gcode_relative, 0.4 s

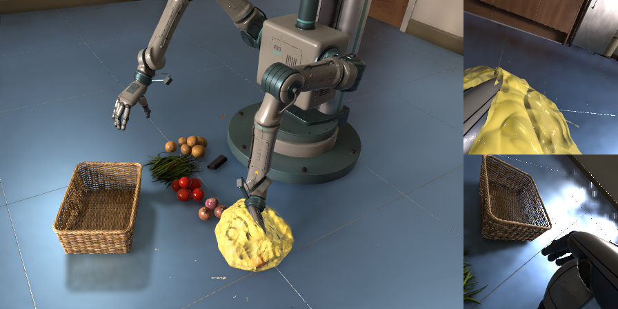R 576 -246 171, 0 0 -100, 98 20 0, 93, tips 15 -10 122, 21 103 119, 4 105 123, -13 105 119, -28 101 98. L 570 313 31, 85 3 -53, 0 -100 -5, 34, tips 15 -19 122, 24 -65 123, 7 -72 124, -8 -28 66, -17 -31 58. Camera 1103 843 926, -54 -59 -60, -77 64 7

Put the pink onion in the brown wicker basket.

T2 G91 G1 X-43.6 Y-13.1 Z17.5 A0.1 B2.4 C3.5 S19.4
T2 M100 (index) 0.1 1.3 -0.2
T2 M100 (middle) -0.3 1.2 -0.2
T2 M100 (ring) 0.2 -0.1 -2.2
